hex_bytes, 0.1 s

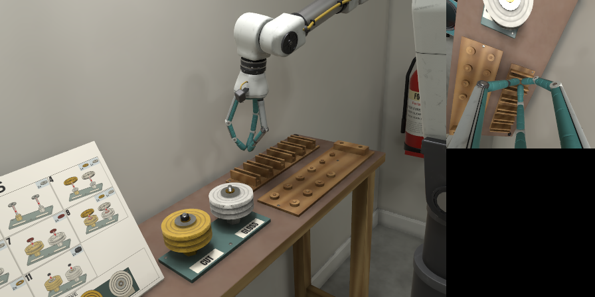R 22 397 928, -13 98 12, -60 -18 78, 5, tips 0 -9 199, 8 4 199, -8 4 199. Base. Camera 515, -4 39 92, 99 10 0

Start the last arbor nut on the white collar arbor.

6DE87182B7DB8067E1F7E800800800800800800800800800800800800
